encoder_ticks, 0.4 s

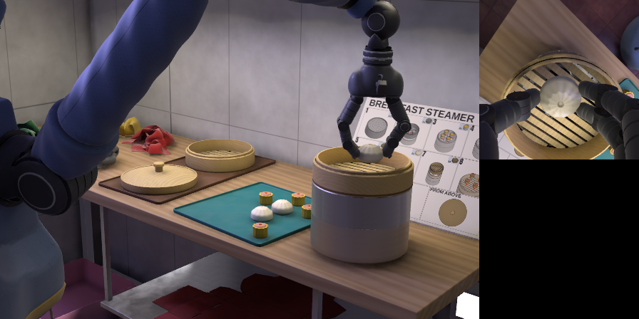R joints 15 141 -29 100 -74 47 -19, 390 -807 1070, -1 1 -100, -28 96 2, 45, tips 0 -34 177, 15 33 178, -15 33 178. Torso joints 435. Base. Camera -1017 -1061 1455, 89 35 -28, 37 -93 0
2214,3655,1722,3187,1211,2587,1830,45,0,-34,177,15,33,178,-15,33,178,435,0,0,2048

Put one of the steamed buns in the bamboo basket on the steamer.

2219,3645,1720,3198,1218,2568,1851,30,0,-26,175,15,26,177,-15,28,177,435,0,0,2048
